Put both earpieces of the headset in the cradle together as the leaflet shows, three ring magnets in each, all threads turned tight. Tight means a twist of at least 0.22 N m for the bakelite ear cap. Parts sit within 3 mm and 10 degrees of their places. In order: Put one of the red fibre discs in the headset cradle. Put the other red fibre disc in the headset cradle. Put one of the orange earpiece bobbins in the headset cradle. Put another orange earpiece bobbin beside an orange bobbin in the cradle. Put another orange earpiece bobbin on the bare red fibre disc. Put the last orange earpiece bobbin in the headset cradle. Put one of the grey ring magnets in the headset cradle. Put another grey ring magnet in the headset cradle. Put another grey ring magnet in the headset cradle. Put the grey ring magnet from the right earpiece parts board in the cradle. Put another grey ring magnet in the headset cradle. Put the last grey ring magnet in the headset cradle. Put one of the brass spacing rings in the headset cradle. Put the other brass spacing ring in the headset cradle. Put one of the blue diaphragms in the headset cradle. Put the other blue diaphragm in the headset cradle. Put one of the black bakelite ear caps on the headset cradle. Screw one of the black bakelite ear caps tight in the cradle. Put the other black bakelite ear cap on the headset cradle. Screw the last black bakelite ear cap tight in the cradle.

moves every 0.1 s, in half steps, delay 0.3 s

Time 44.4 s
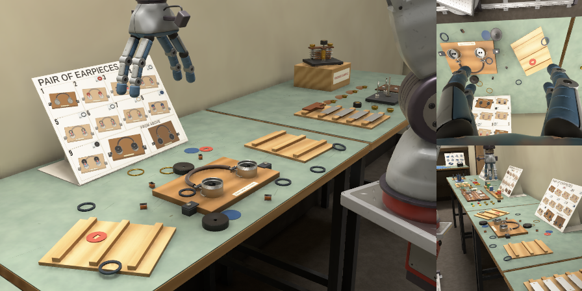C520 R468547485500600499436500423126t518426647i518574647m482574647r482426647e556455468

R499500512500502500500 B500500504
R499500510 B500500504
R499500506
R500500504 B500500502
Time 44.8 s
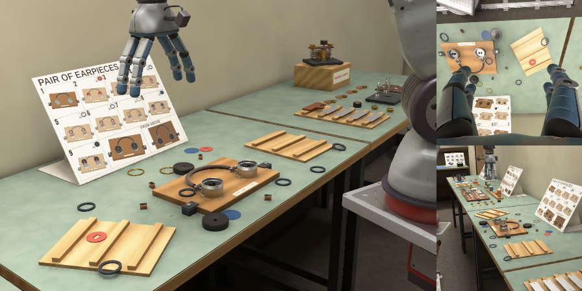C520 R468547485500600499436500423126t518426647i518574647m482574647r482426647e556455467

R500500504
hold
hold
hold
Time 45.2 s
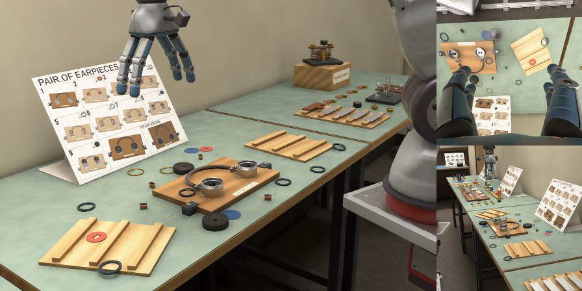C520 R468547485500600499436500424126t518426647i518574647m482574647r482426647e556455467

R498502500t500502500i500498500m500498500r500502500
R496508498t500505500i500495500m500495500r500505500
R491520495500498500500t500509500i500492500m500492500r500508500
R485530492500496500500t500510500i500490500m500490500r500510500
R479540490500494500500t500510500i500489500m500489500r500511500
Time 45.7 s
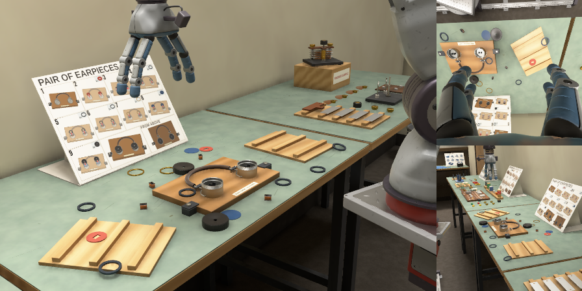C520 R468547485500600499436500423126t518427647i518572647m482572647r482428647e556455467

R475548489500492500500t500507500i500489500m500489500r500511500
R473552489500490500500t500506500i500489500m500489500r500511500
R472552487500490502500t500505500i500489500m500489500r500511500
R474552487500490502500t500506500i500489500m500489500r500511500
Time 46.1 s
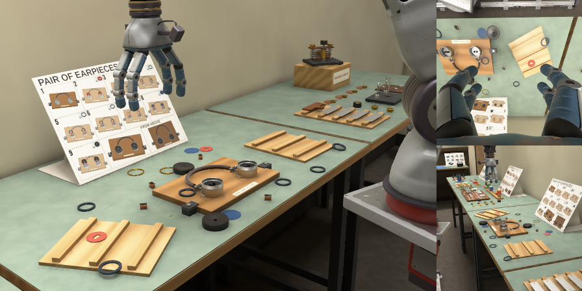C520 R464554483501600499438500421105t518440647i518560647m482560647r482440647e551457467

R474552487500488500500t500507500i500489496m500489496r500511496
R473552489500488500500t500508499i500489491m500489491r500511491
R475552489500488502500t500508499i500489487m500489487r500511487
R477552488500488502500t500509496i500490487m500490487r500510487
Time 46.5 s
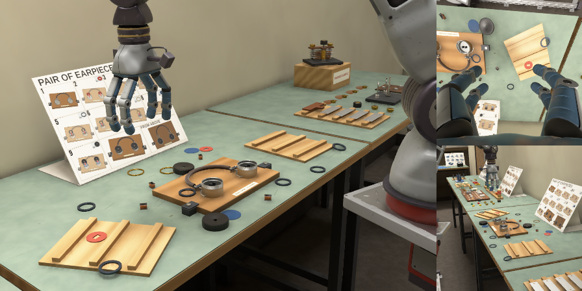C520 R458567480501600499446500416081t518448647i518545646m482545646r482455646e541463467

R474552487500488500500t500509493i500490492m500490492r500510492
R472552487500488500500t500509489i500496496m500496496r500504496
R475552489500486500500t500509488i500497499m500497499r500503499
R477552488500486502500t500510491i500496499m500496499r500504499
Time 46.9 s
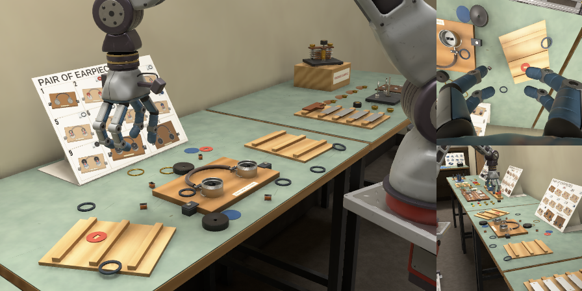C520 R452579477500600500453500411056t518459643i518531632m482531632r482469632e533468467

R475552489500488502500t500509495
R475552489500488500500t500502502i500496499m500496499r500504499
R475552489500488500500t500502502i500488496m500488496r500512496
R476552486500488502500t500496499i500500501m500500501r500500501
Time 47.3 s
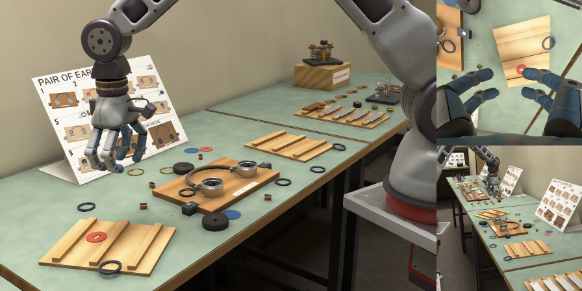C520 R447590475500600500462500407039t518471631i518527630m482527630r482473630e525475467

R477552488500488502500t500501497i500502501m500502501r500498501
R477554488500490500500t500503497i500504501m500504501r500496501
R475554489500492500500t500504499i500503500m500503500r500497500
R477554490500492502500i500501500m500501500r500499500
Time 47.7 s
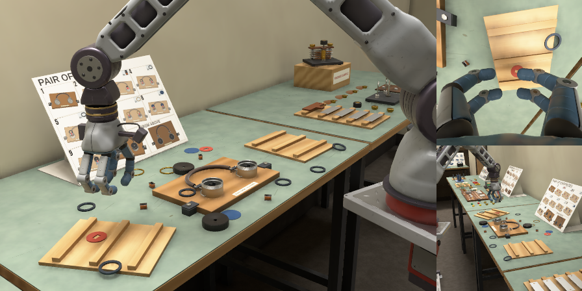C520 R442600472500600500470500405034t518471632i518521629m482521629r482479629e519481466

R479550490500492502500t500501501
R483544492500494500500
R487536493500496500500
R494526497
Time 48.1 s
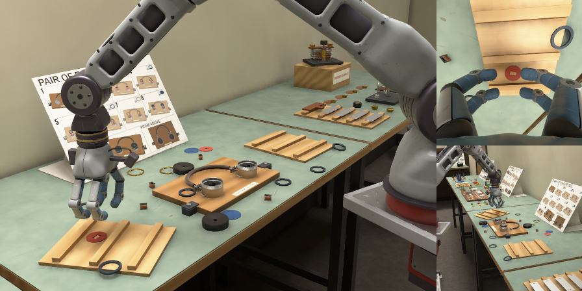C520 R436613470500600500477500403035t518474630i518525630m482525630r482475630e510491465

R496516498
R498510500
hold
hold
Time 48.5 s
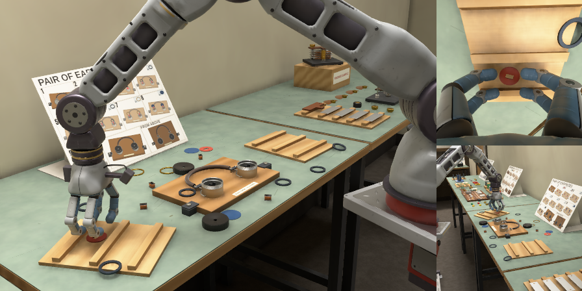C520 R434619469500600500479500402034t518475631i518525630m482525630r482475630e507496465

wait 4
R500502500
R498506500
R498510500
R498512500
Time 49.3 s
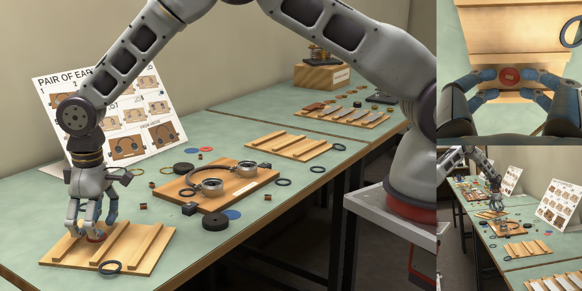C520 R434619469500600500479500402034t518475631i518525630m482525630r482475630e507496465

R500512500
R500510500
R500510500
R500510500
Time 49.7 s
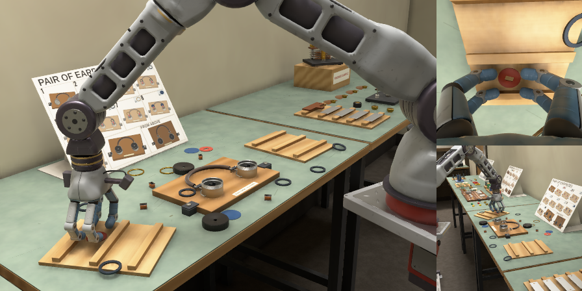C520 R434622469500600500479500402034t518475631i518525630m482525630r482475630e506497465

R500510500
R500510500
R500500500
hold
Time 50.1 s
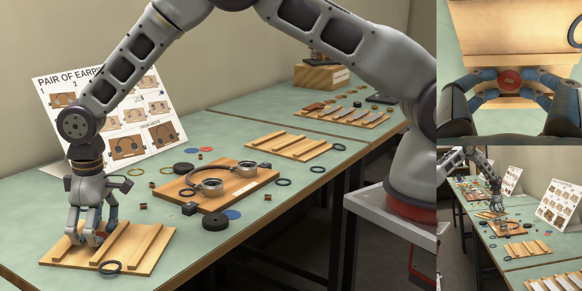C520 R434624469500600500479500402034t518475631i518525630m482525630r482475630e505499465

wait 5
Rt500504500i500496500m500496500r500504500
Rt500505500
Rt500505500i500495500m500495500r500505500
Rt500503500i500495500m500495500r500505500
Rt500502500
Rt500498500i500499500m500499500r500501500
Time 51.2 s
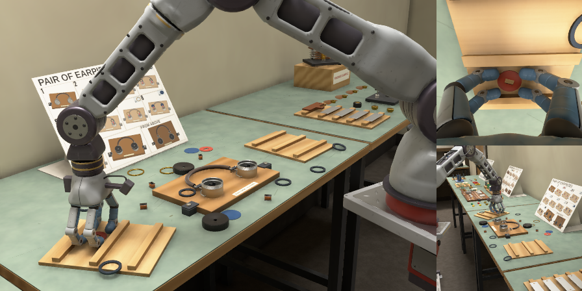C520 R434624469500600500479500402028t518479631i518522630m482522630r482478630e505499465

Rt500499499i500498499m500498499r500502499
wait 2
Rr500502499
R502498500
R502492502
R500490502
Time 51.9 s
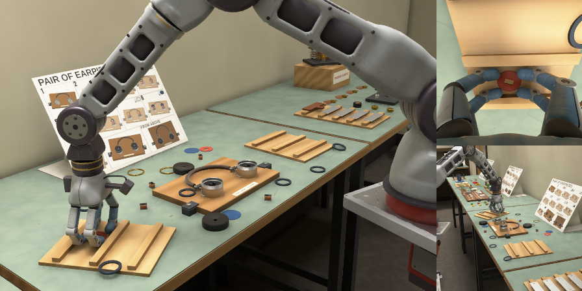C520 R434624469500600500479500402026t518479630i518520630m482520630r482480631e505499465

hold
hold
R502494502
R507486505
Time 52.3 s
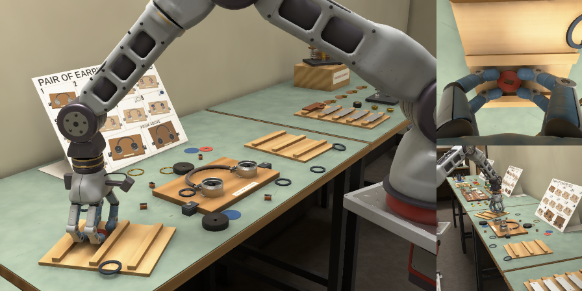C520 R434622469500600500479500402026t518479630i518520630m482520630r482480631e506498465

R522472522
R541460540500502500500
R563454560500506500500
R578456572500508500500
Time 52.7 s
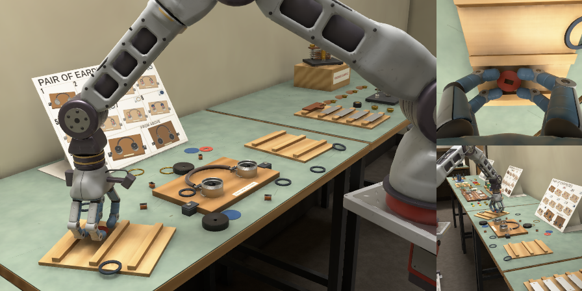C520 R436619471500600500479500402026t518479630i518520630m482520630r482480631e508495466

R587460579500508500500
R591466581500508498500
R591472581500510498500
R591474581500510498500
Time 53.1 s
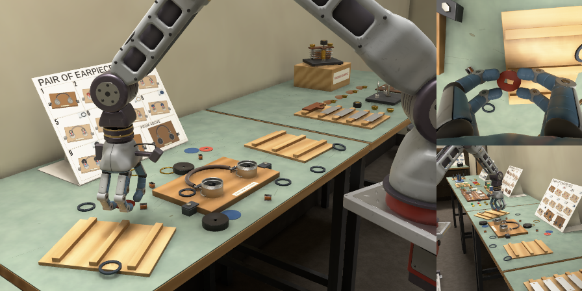C520 R452610486499600500474500403026t518478630i518520630m482519630r482480631e519481474

R591478579502510498500
R587484575502508500500
R575492564500506500500
R562498552500504498500
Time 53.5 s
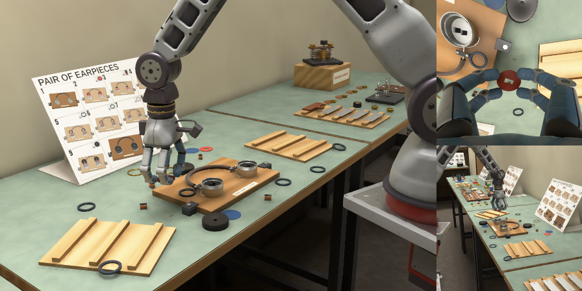C520 R470605501500600499468499405026t518478630i518520630m482519630r482480630e529474480

R544504533
R530510519
R515508508
R504504502
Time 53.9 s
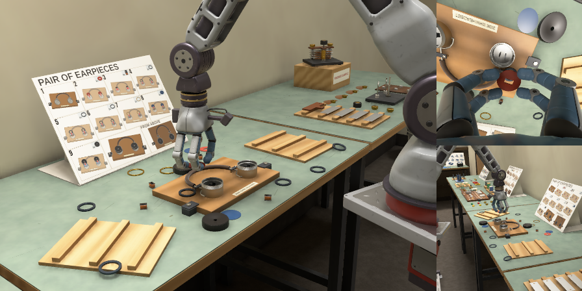C520 R485603514500600500464499407026t518478630i518520630m482519630r482480630e539468487

R500502498
hold
hold
hold
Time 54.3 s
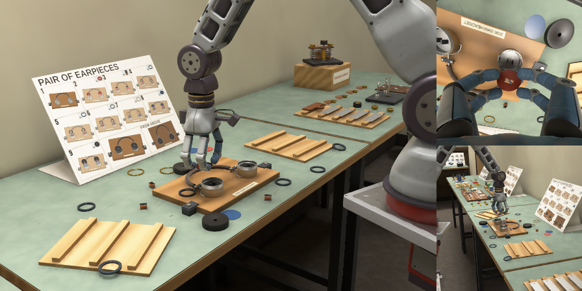C520 R488605516500600500464500407026t518478630i518520630m482519630r482480630e540468488

hold
R502502500
R506504497
R515510492500496500500
R521516490500492500500
R519522490500490500500
R513524493500490500500
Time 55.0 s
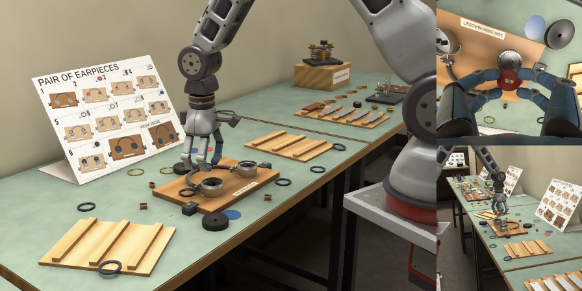C520 R489605515500600500464500407026t518478630i518520630m482519630r482480630e540468488

R506520495500492500500
R502516500
hold
R500504500
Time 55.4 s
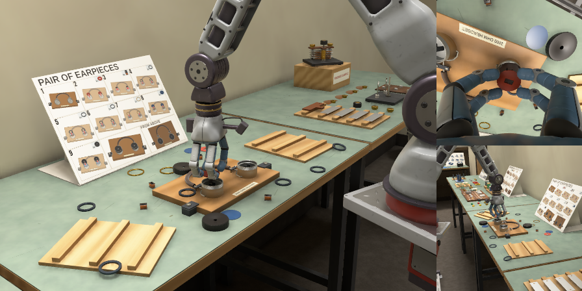C520 R492610513500600500471500404026t518478630i518520630m482519630r482480630e539469489

hold
hold
hold
R500502500
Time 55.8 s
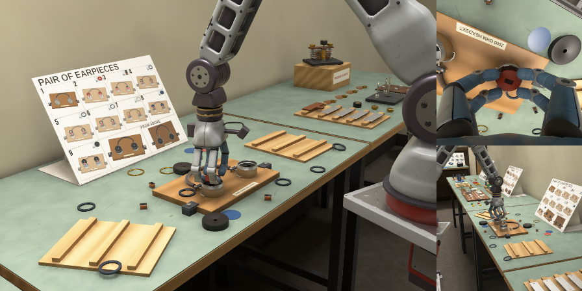C520 R492612513500600500472500404026t518478630i518520630m482519630r482480630e538470490

R500504500
R500508500
R500508500
R500508500
R500506500
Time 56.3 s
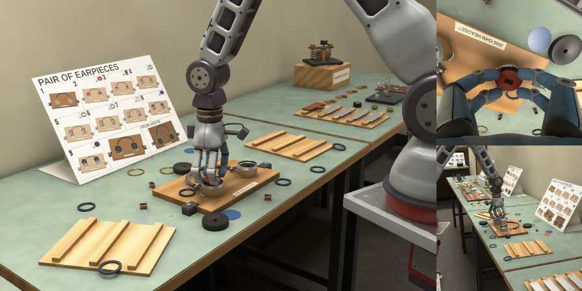C520 R492612513500600500472500404026t518478630i518520630m482519630r482480630e538470490

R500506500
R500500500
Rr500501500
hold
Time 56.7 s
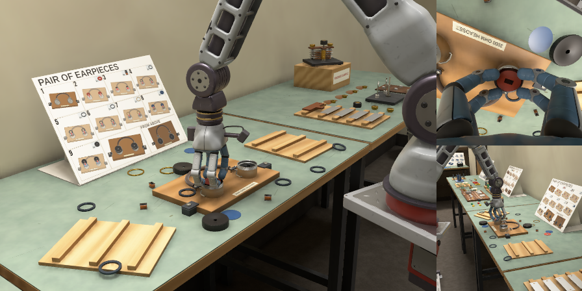C520 R492614513500600500472500404026t518478630i518520630m482519630r482480630e537471490

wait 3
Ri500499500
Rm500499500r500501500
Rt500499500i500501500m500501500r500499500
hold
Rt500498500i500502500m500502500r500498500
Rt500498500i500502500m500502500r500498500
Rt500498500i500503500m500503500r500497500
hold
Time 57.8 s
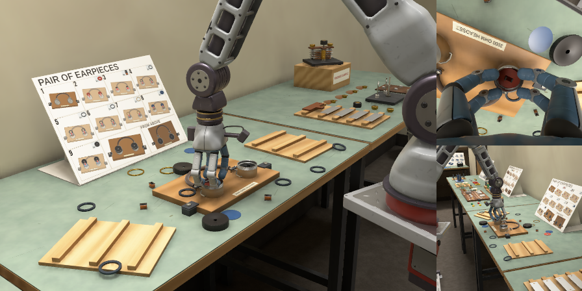C520 R492614513500600500472500404028t518477630i518521630m482520630r482479630e537471490

hold
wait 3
R500494502t500499500i500501500m500501500r500499500
R499486508
R498476534i500502500m500502500r500498500
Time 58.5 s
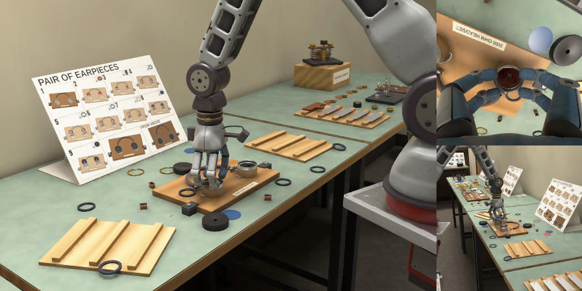C520 R492614513500600500472500404032t518475630i518523630m482523630r482477630e537471490

R497470565500496500500
R494478597500492500500
R493490619500490500500
R494502629500488500500
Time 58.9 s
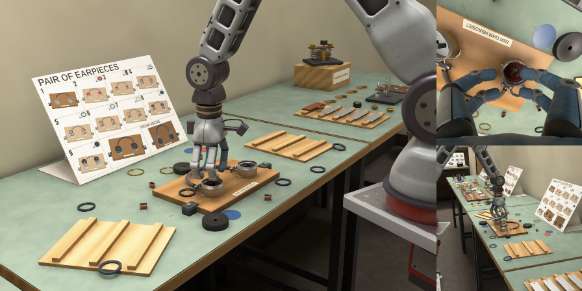C520 R492610518500600500472500404034t518474630i518525630m482524630r482475630e538470491

R492506632502486500500
R492512632502484500500
R492516630502484500500
R492520630502486500500
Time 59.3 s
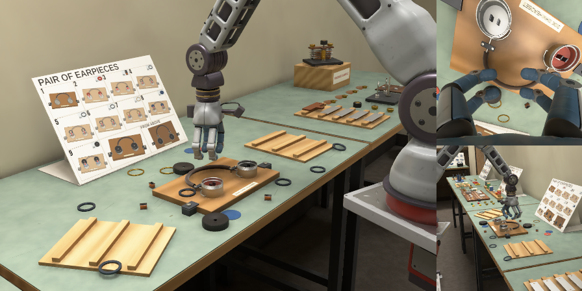C520 R490608547500600499482499402035t518474630i518525630m482525630r482475630e540477506

R492524628502486500500
R493528623500486500500
R494530615500488502500
R495530599502492502500
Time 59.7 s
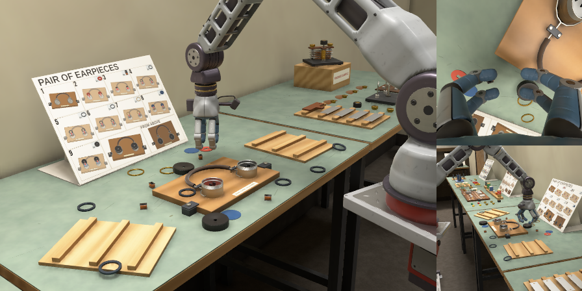C520 R489612576500600500493500400035t518474630i518525630m482525630r482475630e538490522

R496528579502494500500
R496526553502496500500
R497520532
R500512514
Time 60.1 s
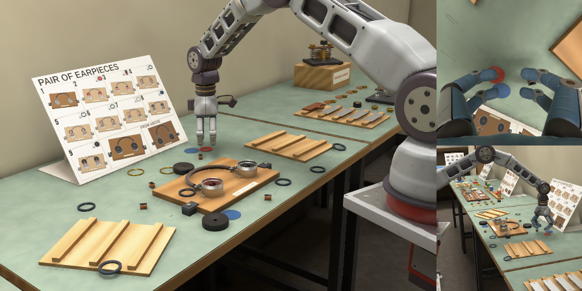C520 R488618595500600499500499400035t518474630i518525630m482525630r482475630e538503532

R501506506
R498502500
hold
hold
